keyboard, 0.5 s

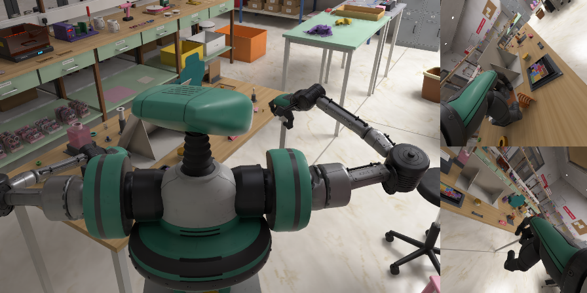R 203 666 1222, 2 95 32, -52 -27 81, 24, tips 16 20 106, 17 74 108, 6 43 74, -10 40 66, -22 39 60. L -360 853 1197, -6 94 32, -42 27 -87, 17, tips 17 -25 106, 17 -68 109, 6 -45 63, -10 -43 56, -22 -41 51. Base. Camera 1004, 0 53 85, 100 0 0

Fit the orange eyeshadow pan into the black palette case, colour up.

L> x15 B 30 -37 4.2
